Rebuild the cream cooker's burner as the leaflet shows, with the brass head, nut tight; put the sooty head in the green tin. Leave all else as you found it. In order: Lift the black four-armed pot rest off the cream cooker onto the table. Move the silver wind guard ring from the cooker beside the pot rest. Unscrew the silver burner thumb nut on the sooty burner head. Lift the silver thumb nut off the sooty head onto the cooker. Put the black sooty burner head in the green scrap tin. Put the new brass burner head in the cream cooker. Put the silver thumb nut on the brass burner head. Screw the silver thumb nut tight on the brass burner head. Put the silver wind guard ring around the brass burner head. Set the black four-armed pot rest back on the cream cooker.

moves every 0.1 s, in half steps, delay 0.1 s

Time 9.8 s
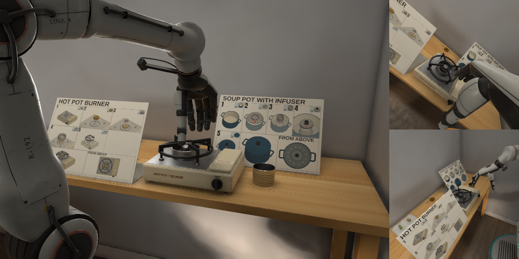C514 R498562471500600499523500597136t521485675i530648677m506649678r482650673l460647646e433494356

hold
E509500
E533499
E567497
E599495
E621494
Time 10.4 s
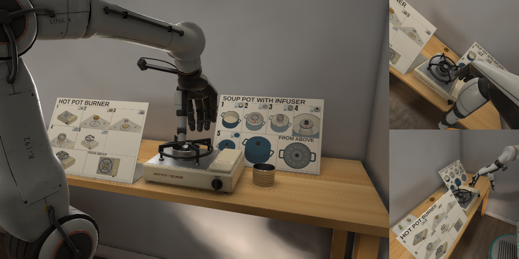C514 R498562471500600500523500597136t521485675i530648677m506649678r482650673l460647646e433494356

E629494
E620495
E595496
E560497
hold
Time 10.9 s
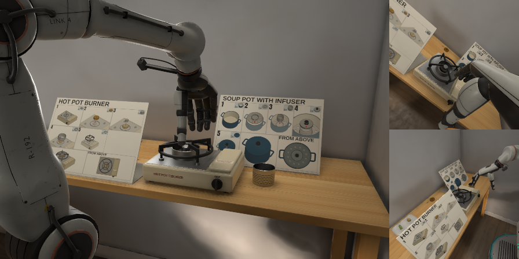C514 R498562471500600500523500597136t521485675i530648677m506649678r482650673l460647646e433494356

hold
hold
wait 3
E499501
E484504
E457509
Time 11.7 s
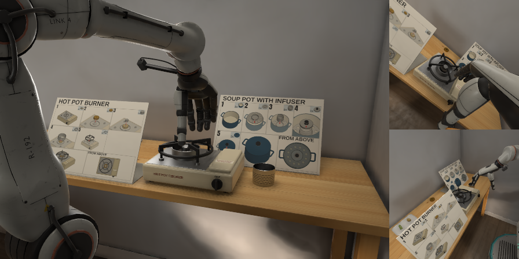C514 R498562471500600500523500597136t521485675i530648677m506649678r482650673l460647646e433494356

E423516
E393522
E375526
E374526
E389523
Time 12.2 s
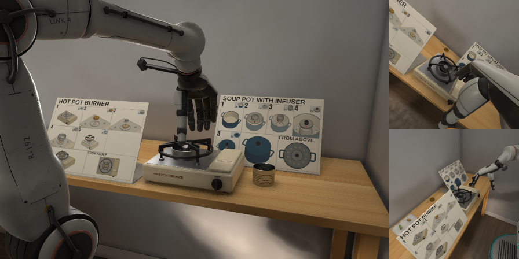C514 R498562471500600500523500597136t521485675i530648677m506649678r482650673l460647646e433494356

E418517
hold
hold
hold
hold
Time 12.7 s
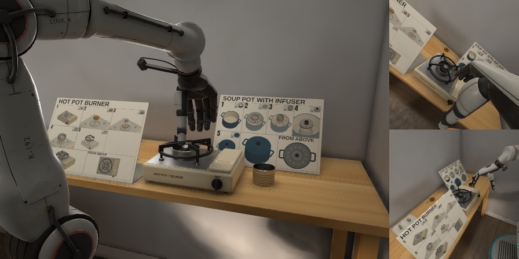C514 R498562471500600500523500597136t521485675i530648677m506649678r482650673l460647646e433494356

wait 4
Ri501500500r500493501l500499500
Ri502500500m501500500r500461498l502479508
Ri503500500m503500500r502417467l507436502
Rr503420431l510413467
Rm502500500r503456428l507437435
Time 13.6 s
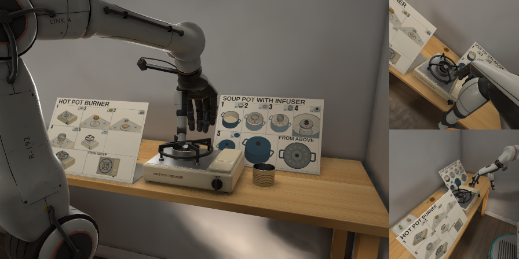C514 R498562471500600500523500597136t521485675i532648677m507649678r483601667l463617655e433494356

Rr501491458l503477442
R500500500r501500488l500501471
Rr500500497l501500495
R502500499500502500500t500504501i501493501m500496500r500501498l501500497
R504500500500506500500t500510501i501487501m500490500
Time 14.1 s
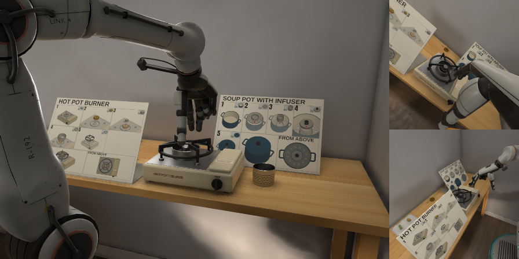C514 R498563471500600499523500597136t521484675i533648677m509649678r486556596l469555587e433494356

R511502503500514500500t500511501i500486500m500488500
R519504505500522500500t500513500i500489500m500488500
R522504506500528500500t500512500i500488500m500488500
R522504506500530500500t500512500i500494500m500488500
R518504503501528497500t500506500i500495500m500495500
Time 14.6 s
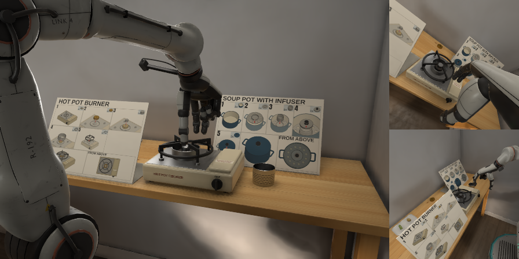C514 R502563472500600499538501592107t522502677i534628678m509632678r486557594l470555585e434493356

R514504504501522497500t500504500m500495500
R508502502499514498500t500507500i500495500r500500499l500500499
R505500501500506500500t500501500i500499500m500499500r501500500l500501500
Rm500499500r500500501
Rt500498500r500500501
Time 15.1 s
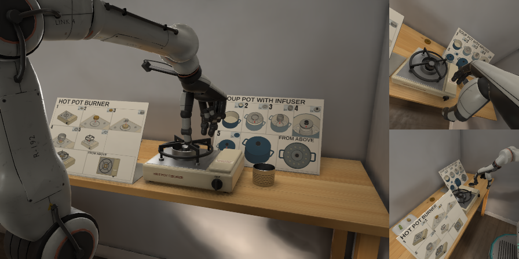C514 R505564473500600500554500584090t522512677i534621678m509624678r486557593l470555584e435493357

hold
Rl500499500 B502500500
B511502500
R500500500 B524504500
B538506500
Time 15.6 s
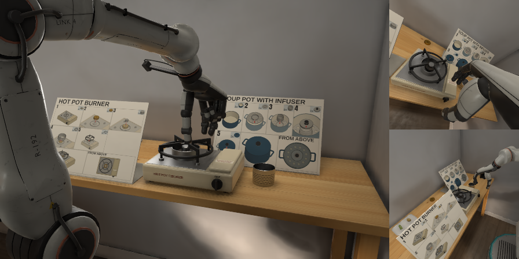C514 R505564476500600500554500584092t522510677i534623678m509623678r486557594l469555585e435493358

B548507500
B555508500
B560509500
B559509500
B554509500
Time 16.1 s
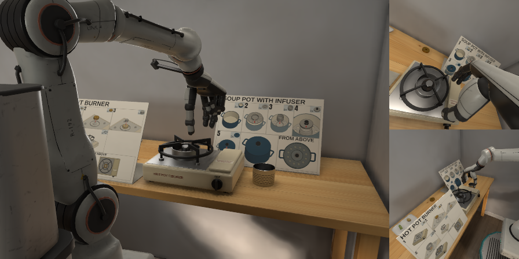C514 R507564505500600500554500584092t522510677i534623678m509623678r486557594l469555585e437493385

B546507500
B535505500
B522503500
hold
hold
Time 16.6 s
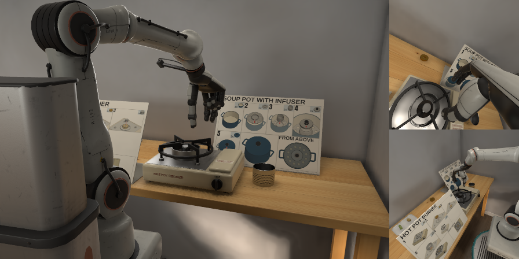C514 R509564525500600499554501584092t522510677i534623678m509623678r486557594l469555585e439493407

R501498497500502500500 B500500500
R500502500498506501500
R499508503497516502500
R500512500491532508500
R502514499487546513500
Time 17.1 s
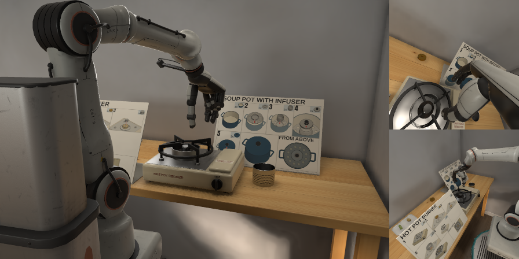C514 R509565524498600498561503579092t522510677i534623678m509623678r486557594l469555585e440493408

R503516501484552516500
R504518502484550516500
R504516502486538515500
R503514501491524512500
R502508499495512508500
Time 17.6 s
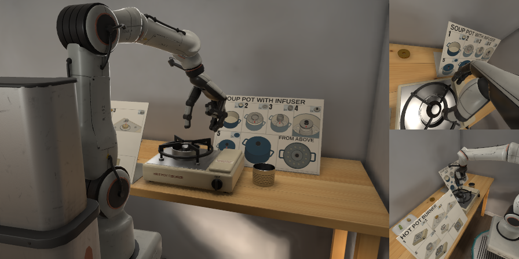C514 R509570524481598490586522546092t522510677i534623678m509623678r486557594l469555585e446493419

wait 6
R499498498
hold
hold
R501498497
hold
R499502498
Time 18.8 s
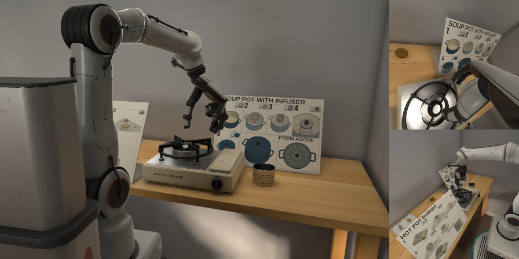C514 R509570524478597489587524543092t522510677i534623678m509623678r486557594l469555585e447493421

R500516504500502500500
R502530508
R502546508
R501554502t500503500i500497500m500497500
R499552498t500509500i500492500m500492500
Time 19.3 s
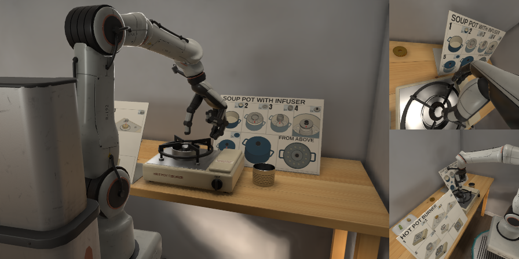C514 R509578526478597489587525542092t522510677i534623678m509623678r486557594l469555585e448493424

R499544498t500512500i500488500m500488500
R499526498t500511500i500488500m500488500
R501510497t500501500i500501500m500501500r500500499
Rt500506500i500501500m500501500r500500497l501501498
Rt500511499i499498500m500499499r500500496l501501496
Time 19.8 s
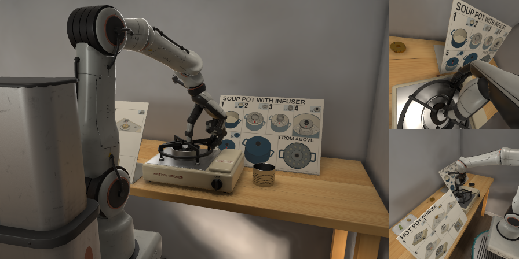C514 R509586526478597489587524542077t522516677i534614678m509614678r486557594l469555585e449493425

R500500500t500512499i499495500m500496499r500500496
Rt500513499i499492499m500493499r500500496l501501496
R502496499t501513499r500500496l501501496
R502484499500502500500r500501496
R506470494500504500500r500501496l500501497
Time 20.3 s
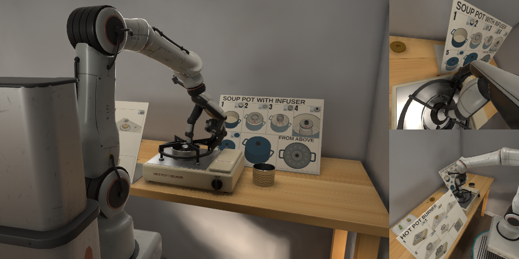C514 R509586525478597489587524542074t521519677i534614678m509614678r486557587l470557578e449493425

R524458481500512500500r500501496l500501497
R542456466500522500500
R558452457501530502500r499501497l500501497
R567456451498534501500
R573466450498536501500r499502498l500501498
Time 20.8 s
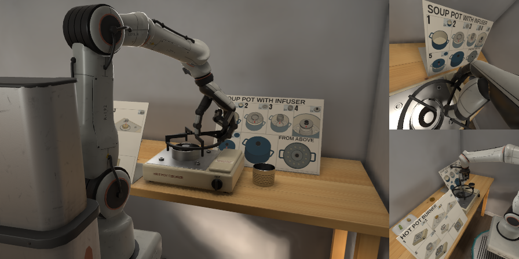C514 R519576518477597495594523525074t522518677i534614678m509614678r486558582l469559574e448493422

R575476451498536501500
R578486454498536501500
R580494458497536502500r500502499l500500499
R582502458498536501500
R587508458497536499500
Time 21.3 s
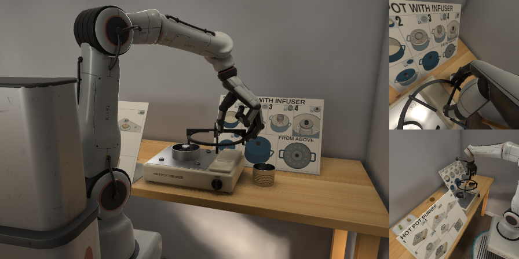C514 R539572506476597503597524492074t522518677i534614678m509614678r486561580l469559572e452493425

R585512459497536499500
R586516461498536501500
R586514461500536500500
R589512462499536498500
R584510462499536498500
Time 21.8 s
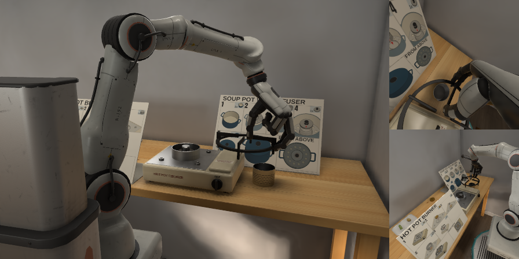C514 R563576496478597510588524460074t522519677i534614678m509614678r486561580l468559572e464496433

R583510460500536500500
R582510458500536500500
R580510458500536500500
R580516458500536500500
R579522456500534500500
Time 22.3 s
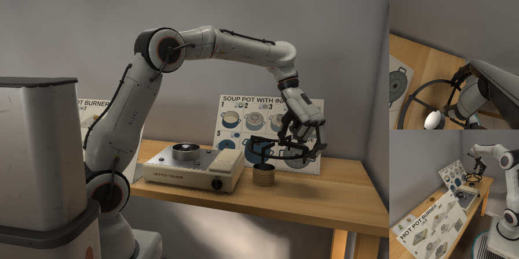C514 R586579485483597517569524432074t522519677i534614678m509614678r486561580l468559572e480503439

R578530454500536500500
R575536454500536500500
R574544452499534498500
R574550452501534497500
R565550457502532499500
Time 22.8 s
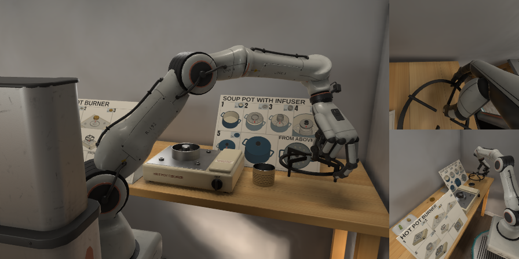C514 R608590472489597521543523413074t522519677i534614678m509614678r486561580l468559572e500516443

R557548459502528499500
R539538472502520499500
R520528483502512499500
R508512493
R501500497
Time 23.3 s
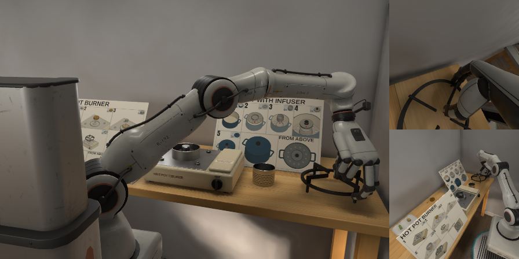C514 R619602465493597523524524406074t522519677i534614678m509614678r486561580l468559572e513531444

hold
R497496499
hold
hold
hold
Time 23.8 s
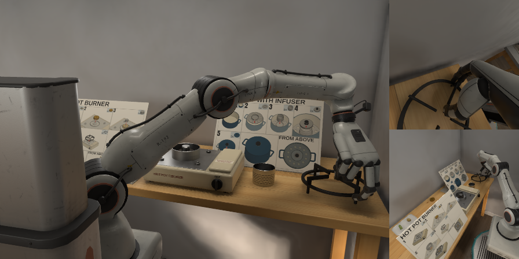C514 R620602465494597523525524406074t522519677i534614678m509614678r486561580l468559572e513531444

R496494500
hold
hold
R499496498503500501500
hold
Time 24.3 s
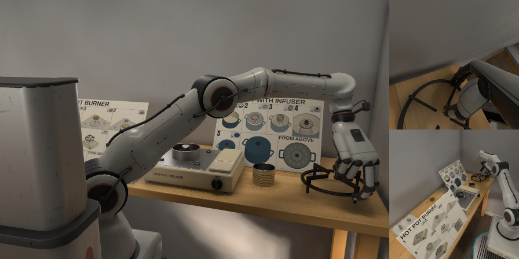C514 R619602465494597523525524406074t522519677i534614678m509614678r486561580l468559572e513531444

hold
R497498499
R497502499
R497504499
R497502499
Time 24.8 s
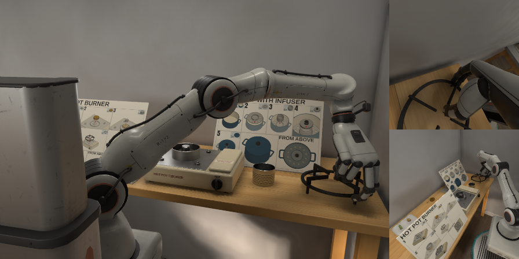C514 R619603465494597523525524406074t522519677i534614678m509614678r486561580l468559572e513531443

R497500499
R499500498
R499500498
R497502499t499513499
R497504499
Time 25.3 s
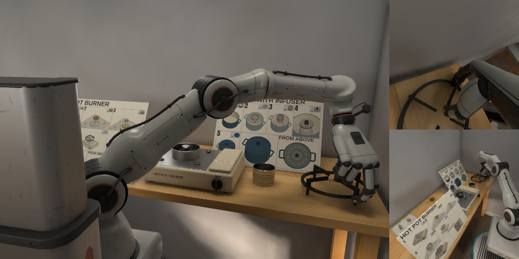C514 R620604465494597523525524406074t522518677i534614678m509614678r486561580l468559572e513531444

R499494498
hold
R497496499
hold
R497496499
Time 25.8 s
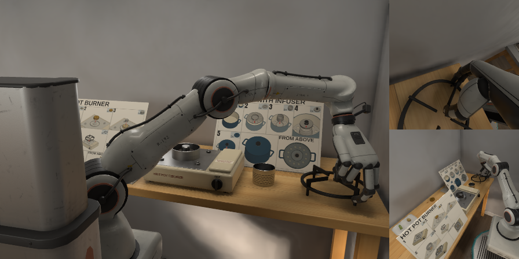C514 R620604465494597523525524406074t521518677i534614678m509614678r486561580l468559572e513531444

hold
R497498499t501509499i500496500m500496499
R497496499t500502500i500499500m500499500
Rt500499500i500501500m500501500
Rt500498500i500501500m500501500
Rt500498500i500502500m500502500
R499492498500500500500t500498500i500502500m500502500
R499486498t500496500i500504500m500504500
R497476499t500492500i500509500m500509500r500497504l501498505
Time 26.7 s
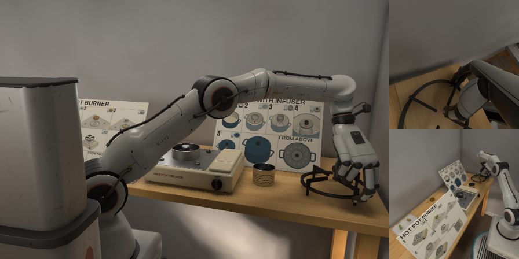C514 R620603465494597524525524406080t521516677i534617678m509616678r486561580l468559572e513531443

R497466499t500487500i500513500m500513500r500498504
R497454499t501484500i500516500m500516500r500497509l501497508
R493452500t501486500i500513500m500514500r500500506l501499505
R481458507500498500500r500500505l500500504
R462464515500494500500r500500503l501500502
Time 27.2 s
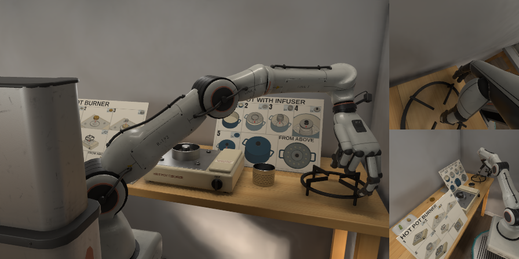C514 R619594465494597524525524406118t521497677i534636678m509636678r486558588l469556580e513531444

R436464526497488499500r500500503l501500502
R415462534497486499500r500500503l501500502
R403462541496484498500r500499502l500500502
R402466542495484499500
R401472545493482500500r500499501
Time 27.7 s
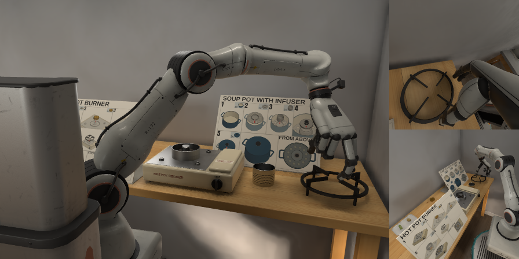C514 R602584473493597521535522409124t521493677i534639678m509639678r486558593l470556584e496514443

R401478545493480500500
R399484546493478500500
R399488546495478499500
R396496548495476499500
R396500548495474499500
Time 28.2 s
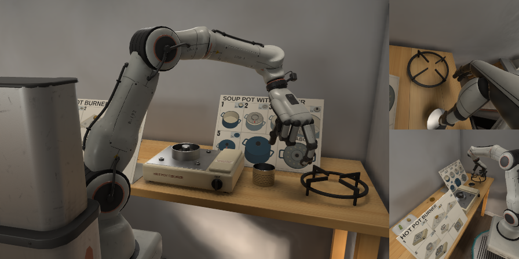C514 R575579485492599514552516416124t521493677i534639678m509639678r486557594l469556584e476501440

R399502546495474499500
R400500543496474498500
R398498544496474498500
R397498542496474498500
R396496540496476498500
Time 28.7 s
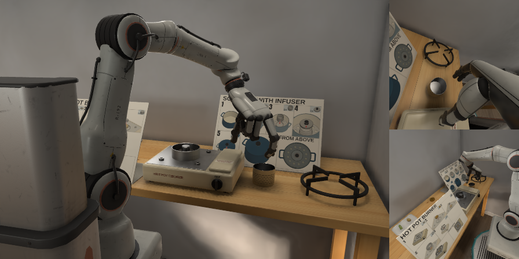C514 R547580498494600507572509431124t521494677i534639678m509639678r486557594l469556584e459495434

R394496541496476498500
R396494540496474498500
R397496538496474498500
R396496536498474497500
R399498537499476498500
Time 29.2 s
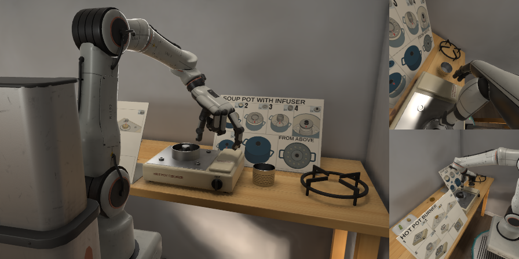C514 R519579509498600501587502450124t521494677i534639678m509639678r486557594l469556584e449493428

R408498533500478500500
R420500529499480503500
R441502521499484503500
R463504515501490502500
R483502507502496503500
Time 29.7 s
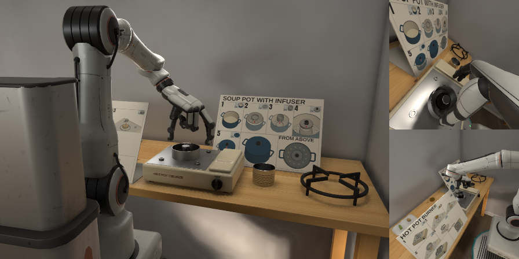C514 R497579518502600499595498468124t521493677i534639678m509639678r486557594l469556584e446493424

hold
hold
hold
hold
hold
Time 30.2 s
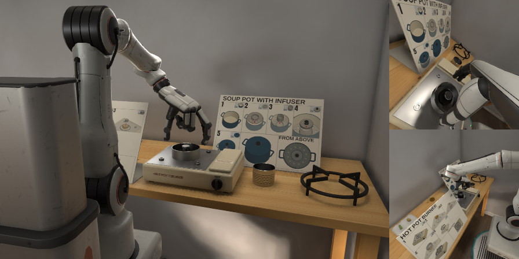C514 R494580519500600500595500470124t521493677i534639678m509639678r486557594l469556584e446493424

hold
hold
R503500498
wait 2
R501516497
R501534497t500502500i500497500m500498500
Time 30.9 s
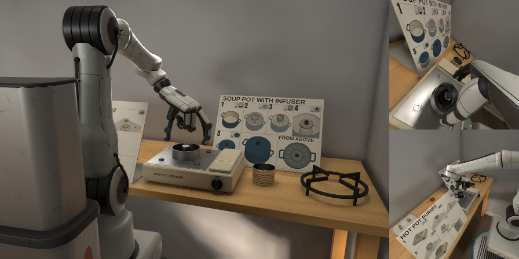C514 R495580519500600500595500470124t521493677i534639678m509639678r486557594l469556584e446493424

R501546497t500508500i500491500m500492500
R501542497t500511500i500488500m500489500
R501528497t500510500i500488500m500488500
R502510499t500510500i500488500m500488500
Rt500499500i500499500m501500500
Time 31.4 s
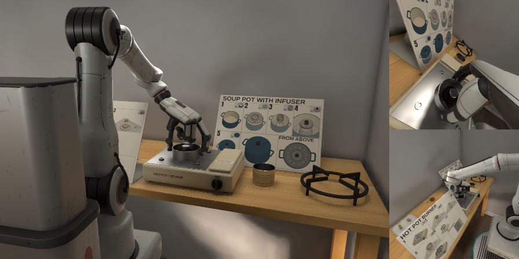C514 R495590519500600500595500470101t522504677i534626678m509626678r486557594l469556584e446493427

Rt500506500i499498500m500500499r500500499l501500499
Rt501515500i499495500m500497499r500500496l501501496
Rt501520500i499491500m500492499
R501496497r500500496l501501496
R501484497t501520500i499488500m500490499r500500496l501501497
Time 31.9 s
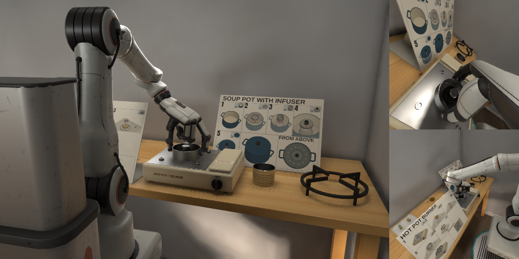C514 R495590519500600500595500470098t521506677i534625678m509625678r486557590l470557581e446493427

R503466498r500500496l501501497
R513444487r500501496l500501497
R526434473500502500500r500501496l500500497
R549442453500506500500r500501496l500501497
R567462437498510501500
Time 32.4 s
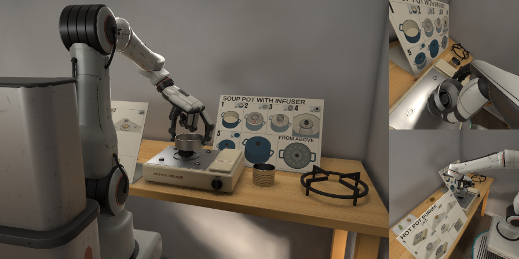C514 R499578515500600501595500469098t522506677i534624678m509624678r486558584l470558575e446493422

R580482427498510501500t501521500r499501497l500501497
R585498427499510498500
R586508429499512498500
R587514430498514497500r500502499
R588516432498516497500
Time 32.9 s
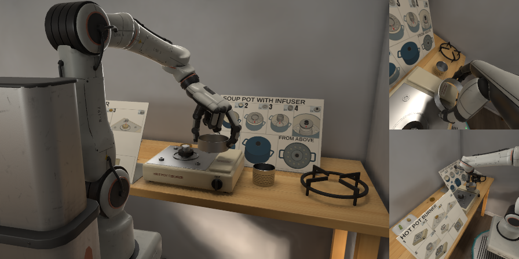C514 R521575495498600501591502460097t522506677i534624678m509624678r486559580l469559572e443493413

R587518435498516497500
R588522437498518497500
R590526440498518497500
R594532447498516497500
R592542455500512496500
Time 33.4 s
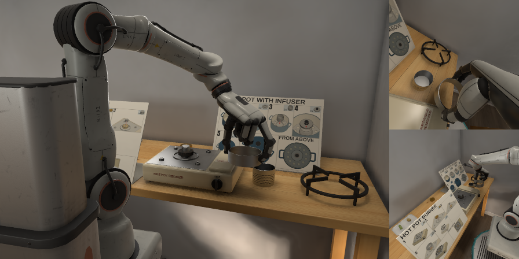C514 R545581478498600500584502446097t522506677i534624678m509624678r486560580l469559572e445493417

R589554466500508496500
R585564475
R572570485
R555570491
R530558496
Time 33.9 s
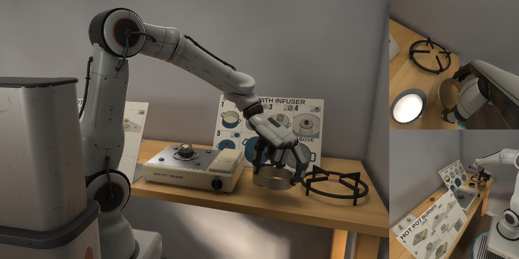C514 R566597470498600500582501443097t522506677i534624678m509624678r486560580l469559572e459494427

R511544498
R502524499
hold
hold
R498498501
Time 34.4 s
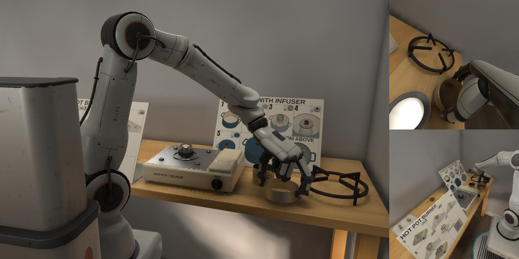C514 R570605470500600500582500443097t522506677i534624678m509624678r486560580l469559572e464496431

hold
hold
R498500501
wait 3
R497500499
R497504499
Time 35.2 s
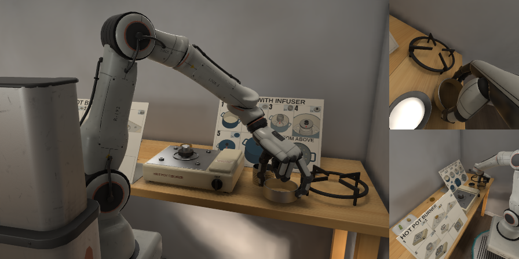C514 R569605470500600500582500443097t522506677i534624678m509624678r486560580l469559572e464496431

R497508499
R500506500
R500504500
R499504498
R499504498
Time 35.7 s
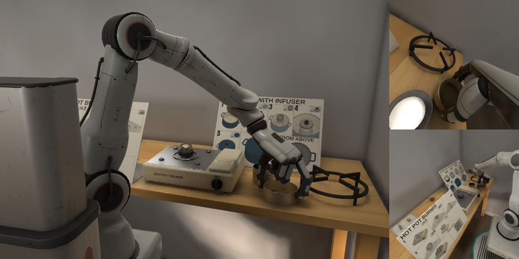C514 R569607470500600500582500443097t522506677i534624678m509624678r486560580l469559572e464496431

R499504498
hold
R499498498
hold
R498498501
hold
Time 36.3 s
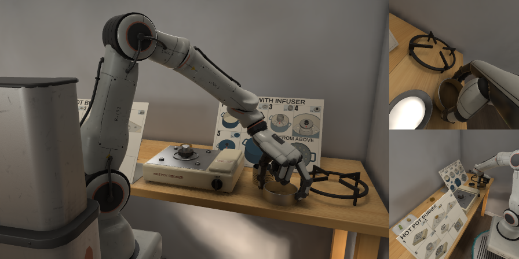C514 R569608470500600500582500442097t522506677i534624678m509624678r486560580l469559572e465496431

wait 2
Rt500518500i500490500m500492500
Rt500508500i500495500m500496500
Rt500499500i500501500m500501500
R499496498
R499494498t500499500i500502500m500502500
R499488498t500499500i500502500m500502500
R498478501t500497500i500504500m500504500
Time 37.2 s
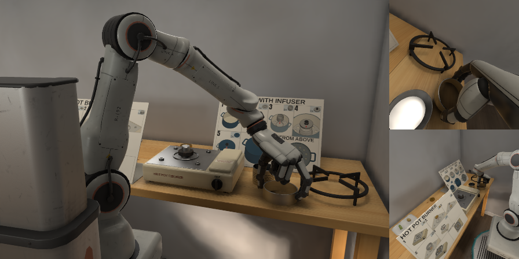C514 R569607470500600500582500443102t521503677i534626678m509626678r486560580l469559572e464496431

R498468501500502500500t500491500i500510500m500510500r500500504l501498505
R492460502500506500500t500491500i500511500m500511500r500498505l500498505
R482456506500514500500t500505500i500495500m500495500r500497513l501497512
R463452515498534501500t500512500i499487500m500488500l501498509
R444450526499552503500t500512500m500488500
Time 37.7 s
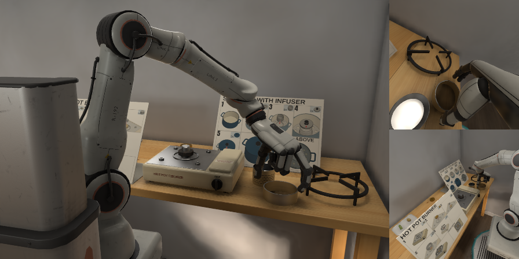C514 R568599471501600500579500438118t521496677i534635678m509635678r486558587l469556579e462495430

R429452533499564503500t500511500i500490500m500489500
R419456536499568503500t500511500i500488500m500488500
R411468541498570504500t500511500i500488500m500488500
R407480543498570504500t500510500i500488500m500488500
R404494545500568504500t500510500i500488500m500488500
